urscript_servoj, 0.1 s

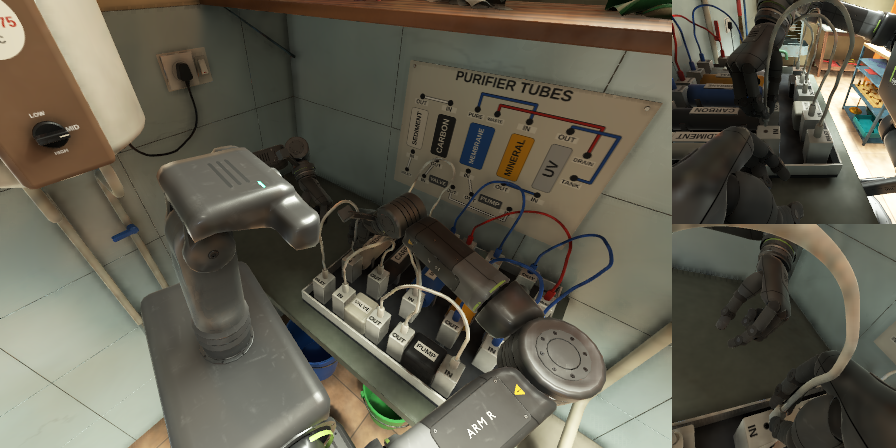R joints 105 10 -82 98 -88 55 -146, 380 176 1036, -18 17 -97, 46 88 7, 6, tips 15 37 124, 24 57 125, 7 58 125, -10 43 56, -22 42 50. L joints 90 82 -74 103 142 -89 -22, 318 303 1029, -55 -30 -78, -48 88 0, 14, tips 15 -26 125, 15 -67 126, 6 -44 74, -10 -40 66, -21 -39 59. Torso joints 238. Base. Camera 28 -249 1569, 43 63 -65, 82 -57 0
servoj([1.8291, 0.1679, -1.4389, 1.7095, -1.5439, 0.9665, -2.5526]) # right
rq_move(239) # right
set_thumb([0.015, 0.037, 0.124]) # right
set_index([0.024, 0.057, 0.125]) # right
set_middle([0.007, 0.058, 0.125]) # right
set_ring([-0.010, 0.043, 0.056]) # right
set_little([-0.022, 0.042, 0.050]) # right
servoj([1.5778, 1.4342, -1.2943, 1.8018, 2.4856, -1.5530, -0.3852]) # left
rq_move(218) # left
set_thumb([0.015, -0.026, 0.125]) # left
set_index([0.015, -0.067, 0.126]) # left
set_middle([0.006, -0.044, 0.074]) # left
set_ring([-0.010, -0.040, 0.066]) # left
set_little([-0.021, -0.039, 0.059]) # left
set_torso([0.238])
set_base([0.000, 0.000, 0.0000])

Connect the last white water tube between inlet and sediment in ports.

servoj([1.8255, 0.1587, -1.4572, 1.7147, -1.5681, 0.9643, -2.5399]) # right
rq_move(255) # right
set_thumb([0.017, 0.053, 0.118]) # right
set_index([0.022, 0.049, 0.122]) # right
set_middle([0.006, 0.049, 0.121]) # right
set_little([-0.021, 0.042, 0.051]) # right
servoj([1.5782, 1.4337, -1.2942, 1.8024, 2.4855, -1.5526, -0.3841]) # left
rq_move(219) # left
set_thumb([0.015, -0.027, 0.125]) # left
set_index([0.016, -0.067, 0.125]) # left
set_ring([-0.010, -0.041, 0.065]) # left
set_little([-0.021, -0.040, 0.059]) # left
set_base([0.000, 0.000, -0.0002])
